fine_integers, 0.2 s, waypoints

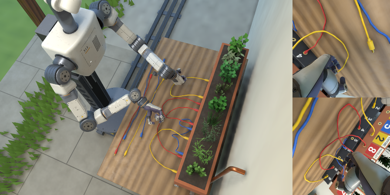R 560 -179 111, 51 -79 -35, 72 61 -33, 15, tips 17 26 107, 17 68 108, 7 43 74, -10 40 66, -21 39 60. L 571 218 64, 17 86 -47, -43 50 75, 15, tips 17 -25 107, 17 -68 108, 6 -43 74, -10 -40 66, -21 -39 60. Base. Camera 799 -553 1422, -26 35 -90, 91 40 -10
55976,-17928,11066,6443,19287,-8888,1505,1685,2561,10653,1710,6811,10755,655,4321,7412,-998,4030,6627,-2141,3915,5976,57140,21839,6439,-4302,23816,13465,1539,1671,-2543,10666,1708,-6818,10764,614,-4348,7430,-976,-4028,6610,-2131,-3894,5998,0,0,0

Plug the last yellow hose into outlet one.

54260,-20991,10100,7997,19341,-8964,1556,1685,2526,10667,1661,6833,10757,654,4324,7354,-1000,4034,6634,-2117,3918,5993,55549,21376,6334,-6591,23986,12954,1572,1674,-2534,10668,1717,-6770,10749,612,-4357,7440,-979,-4026,6645,-2113,-3893,6008,-3,1,-2
